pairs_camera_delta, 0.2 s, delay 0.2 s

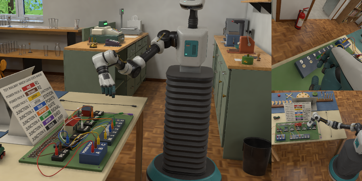R -132 39 1767, 10 95 29, 35 24 -91, 12, tips 17 28 107, 17 66 108, 6 43 74, -10 40 66, -21 39 60. Base. Camera 1416, 2 -96 -26

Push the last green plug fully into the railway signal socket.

position x=-17 y=-3 z=+25 rotation rx=+5.6 ry=+4.6 rz=-13.9 grip=+1 thumb thumb_x=+0 thumb_y=+0 thumb_z=+0 index index_x=+0 index_y=+0 index_z=+0 middle middle_x=+0 middle_y=+0 middle_z=+0 ring ring_x=+0 ring_y=+0 ring_z=+0 little little_x=+0 little_y=+0 little_z=-1 | base forward=+0 left=+0 turn_left=+0.0
